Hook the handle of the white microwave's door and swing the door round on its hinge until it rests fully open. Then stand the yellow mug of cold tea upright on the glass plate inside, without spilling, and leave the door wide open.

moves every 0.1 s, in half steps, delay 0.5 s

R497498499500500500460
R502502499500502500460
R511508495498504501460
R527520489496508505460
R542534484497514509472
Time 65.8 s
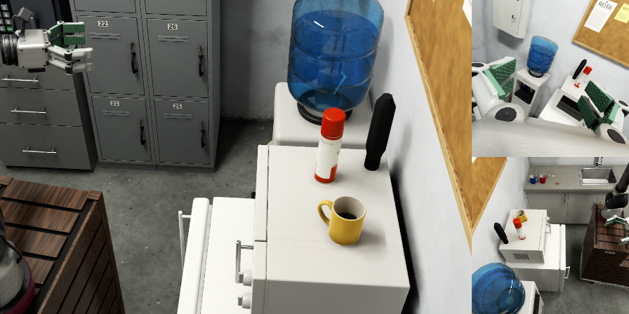C543 R425685534594512531532493405112

R560550474497520514500
R574564467500526517500
R580574458499528520500
R581578453499530520500
R579578445500530522500
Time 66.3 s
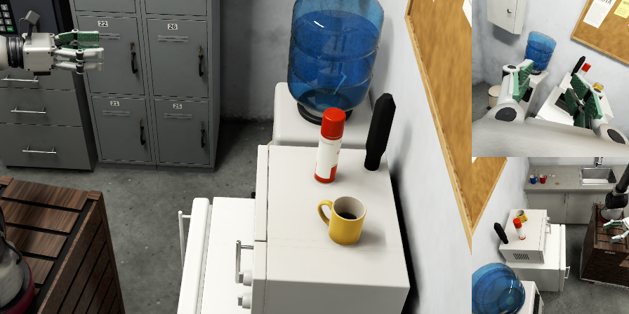C543 R429688532595515527528493404066

R574580438500532522500
R570578431502532521500
R565578428502532521500
R558578422503534519500
R555578417505536518500
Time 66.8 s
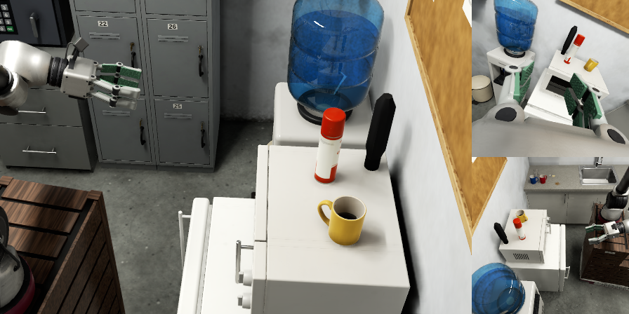C543 R450707522595531503505495400066

R551576415506538520500
R547576413509540520500
R542572412512542518500
R540570413514542517500
R535562423514538514500
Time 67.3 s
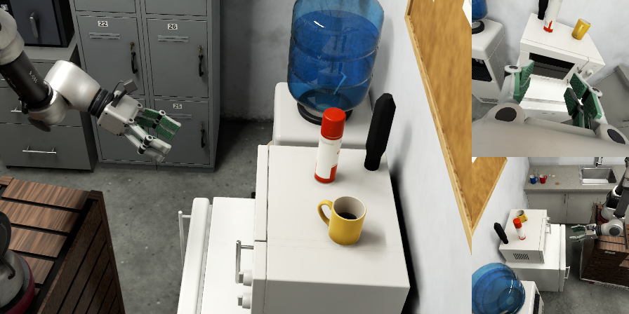C543 R468729503585548477476496403066

R529552439512530511500
R521538457509520506500
R515526476504510502500
R507514488501504502500
hold
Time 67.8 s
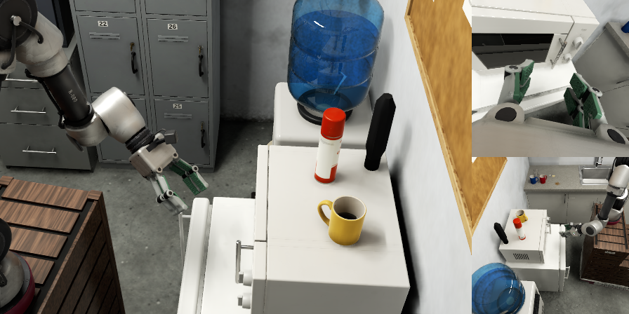C543 R480749480562564456444498417066

hold
hold
hold
hold
R497494499
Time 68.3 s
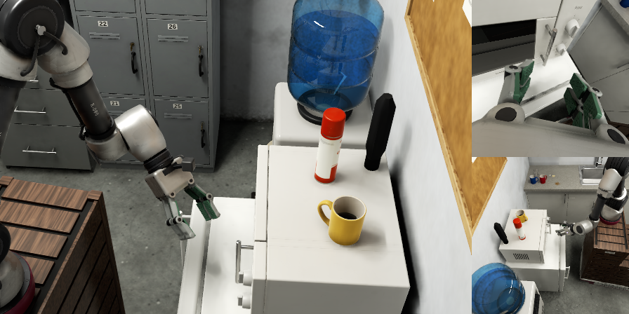C543 R485758472553570452433500426066

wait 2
R499498498502500499463
R504502495
R509510492502498503500
R520522484504494507500
R530532477507490507500
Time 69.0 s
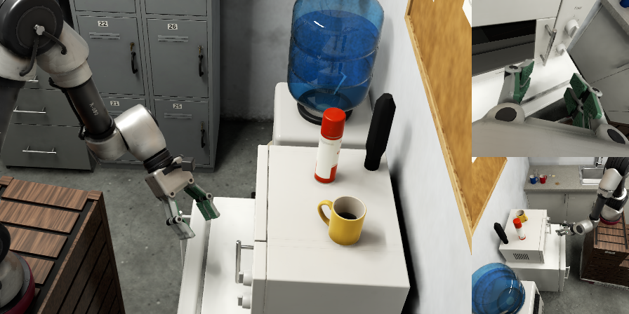C543 R485757472553570452433500425066

R536536471508488509500
R539536472509488510500
R539534472509490510500
R537528473508492509500
R534520475508492509500
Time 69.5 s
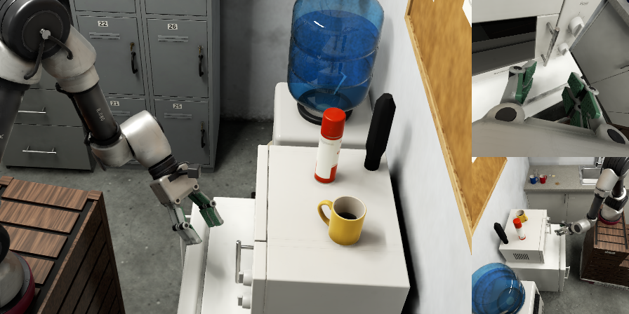C543 R488761469553572455435500424048

R532514479506494508500
R525508483504496507500
R517504489503498505500
R508498494
hold
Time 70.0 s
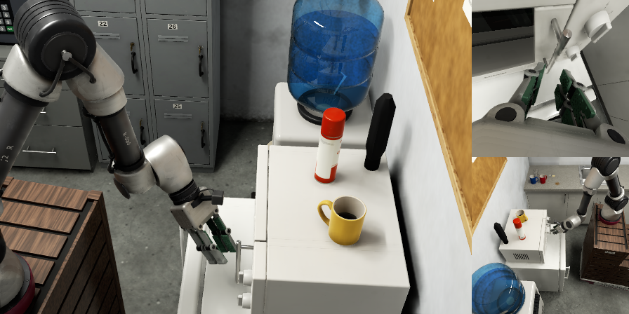C543 R499771462549580465443500418029

hold
R499498498500500500471
hold
hold
hold
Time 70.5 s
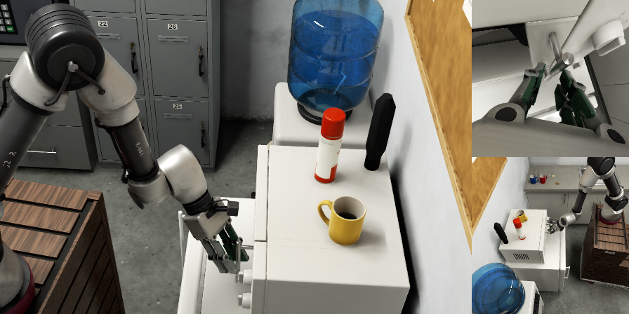C543 R504773458546583469445500417029

hold
hold
hold
hold
hold
hold
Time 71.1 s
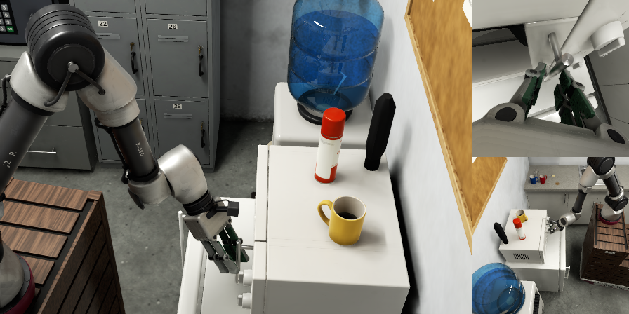C543 R504773458546583469445500417020

R487496499500502500500
R477496501500506500500
R457496507500510500500
R437496514500516500500
R427496520500516500500
R416496530500516500500
R411496540500518500500
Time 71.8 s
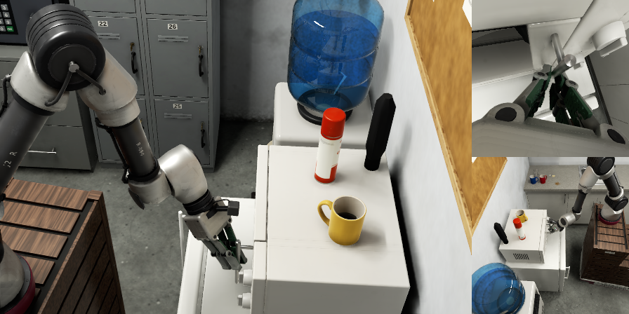C543 R504773458547583469445500417009

R410496549500520500500
R414496555499522498500
R420496561499522498500
R428494568500520500500
R431494573500520500500
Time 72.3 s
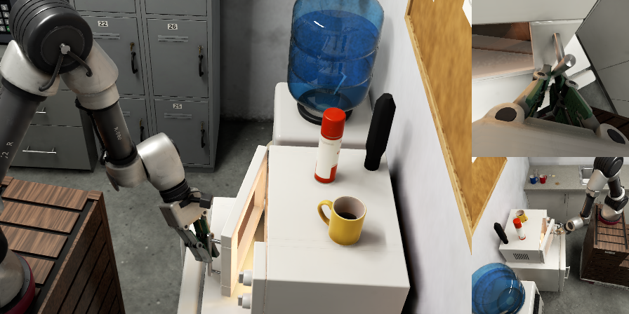C543 R487773465540583461430500428010

R438494580501522497500
R443494584501522497500
R451494588502522499500
R458496591502520499500
R467496594502520499500
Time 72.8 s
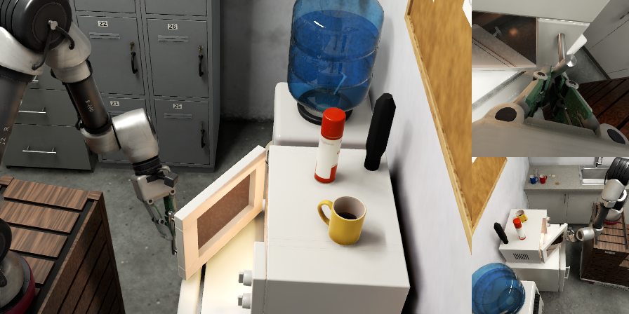C543 R466773482529583452415500447010

R474496597502520499500
R483496600502518499500
R490496603503518498500
R500496601503518498500
R507496599503518498500
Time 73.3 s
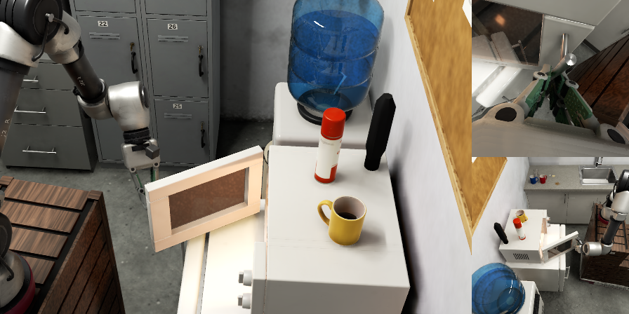C543 R454773505517582446405500469010

R514496592503518498500
R519496581503516498500
R518496563503510498500
R514496546503506498500
R511496531
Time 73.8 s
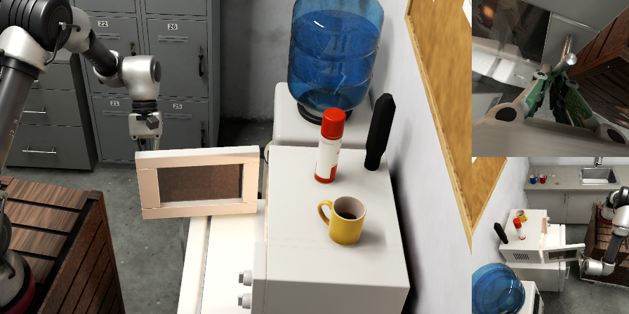C543 R451773532504582443400499493010

R509496520501500497500
hold
R503496505
hold
R503496505502498499500
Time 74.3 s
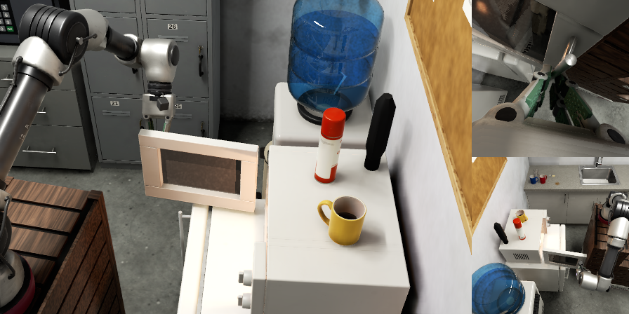C543 R455773549495583444400499508010

hold
hold
R501496502502498499516
R500496500
hold
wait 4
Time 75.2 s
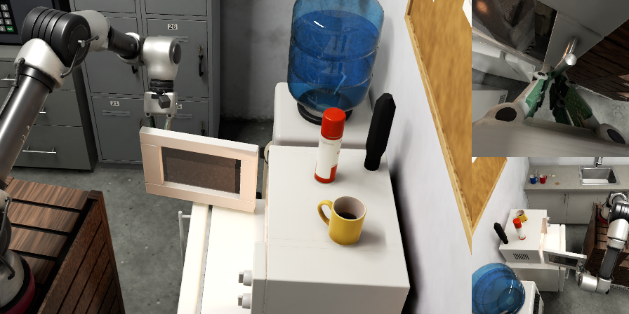C543 R456773550495583444400499508009

hold
hold
hold
R498498497
R497498495
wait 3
R499488506501502497500
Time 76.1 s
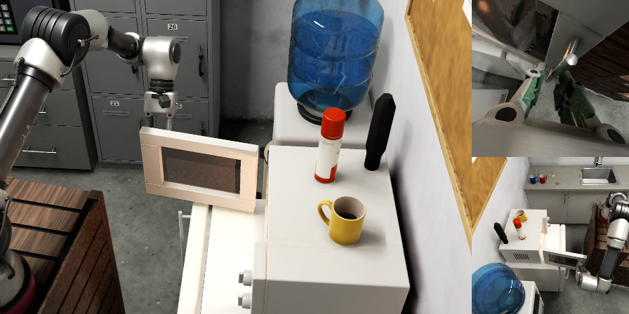C543 R456773551496583444400500507026

R500478514502504496500
R503466529508508494500
R508458538513514491500
R512456540519520489500
R515460536523522487500
R516462530525524488500
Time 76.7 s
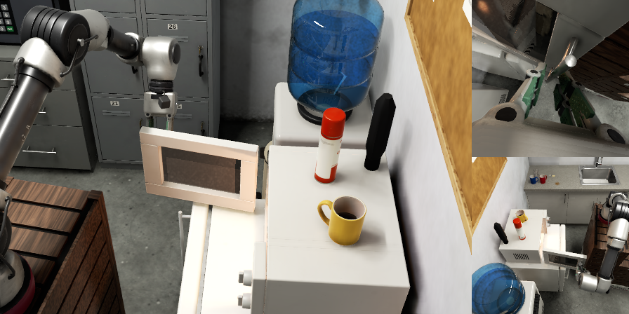C543 R456772551496583444400500508026

R517460525527524489500
R519458518528524491500
R522454512527524494540
R526450499529522497540
R531446489532518498540
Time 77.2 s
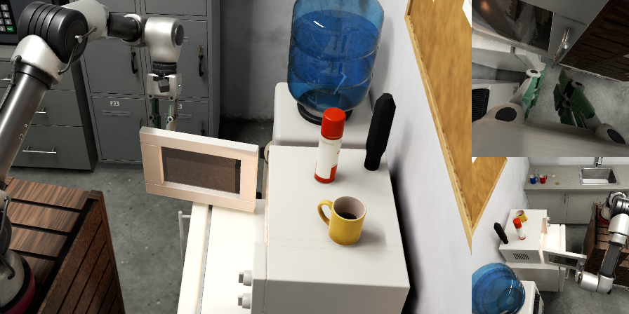C543 R459763560496590456403507522026

R531440472532516498540
R533438456533514499540
R534442443536512500540
R535446433536514500500
R532454430534516497500
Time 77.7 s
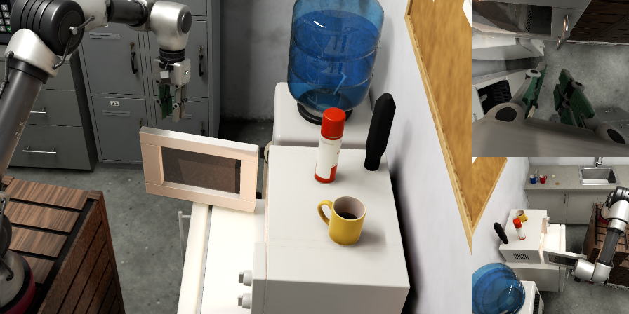C543 R465752564496598481411505544026

R531462431531516496500
R530470437530518494500
R534474439529522493500
R535478441526526492500
R537482441523528492500
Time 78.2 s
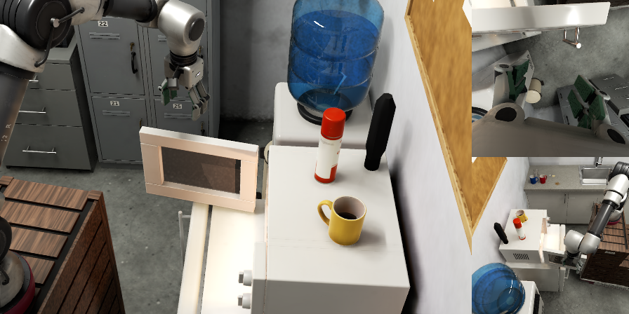C543 R474738552497599513417490555093

R540486442521528488500
R542488440519528485500
R544490437515530483500
R546492433513532479500
R548496432510530479500
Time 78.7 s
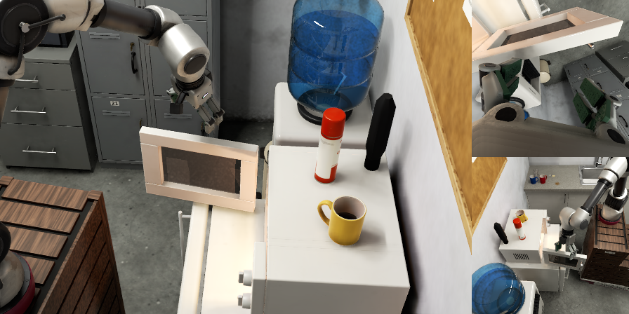C543 R483731535508592540428478566099

R547498430508530476500
R549500429505530475500
R550500428502530474500
R552502427501530473500
R551504425498530472500
